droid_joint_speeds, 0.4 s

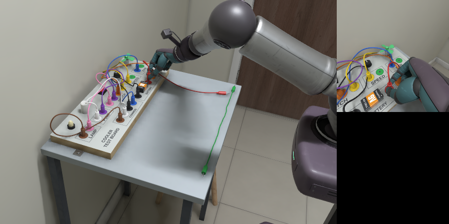R joints -14 64 -57 97 -55 -40 136, 649 -208 879, 45 34 -83, 57 -82 -3, 1, tips 15 35 124, 16 57 126, 7 45 64, -10 42 57, -22 41 52. Torso joints 670. Base. Camera 288 787 1534, 22 -76 -61, -94 -32 7

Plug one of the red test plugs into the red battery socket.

[0.00, 0.03, 0.02, 0.00, 0.05, 0.00, -0.03, 0.99, 0.002, 0.011, -0.003, 0.003, -0.010, -0.005, 0.000, 0.000, 0.000, 0.000, 0.002, -0.002, -0.001, 0.003, -0.003, 0.000, 0.000, 0.000, 0.000]
